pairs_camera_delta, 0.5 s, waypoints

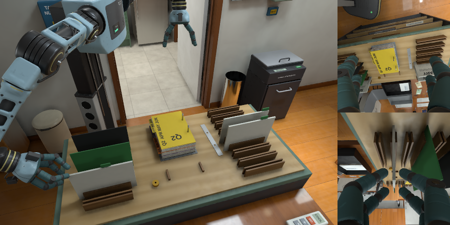R -338 197 698, 70 41 59, -26 -62 74, 17, tips 19 -17 131, 19 16 131, -19 17 131, -19 -16 131. L 47 -307 969, 3 89 46, 100 -5 4, 112, tips 19 66 131, 19 -66 131, -19 -66 131, -19 66 131. Base. Camera 768, -2 -76 -65

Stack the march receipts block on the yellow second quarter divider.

R: position x=+30 y=+17 z=+24 rotation rx=-0.3 ry=-0.2 rz=+0.2 grip=+1 thumb thumb_x=+0 thumb_y=+0 thumb_z=+0 index index_x=+0 index_y=+0 index_z=+0 middle middle_x=+0 middle_y=+0 middle_z=+0 ring ring_x=+0 ring_y=+0 ring_z=+0 | L: position x=+0 y=+0 z=+0 | base forward=+0 left=+0 turn_left=+0.0
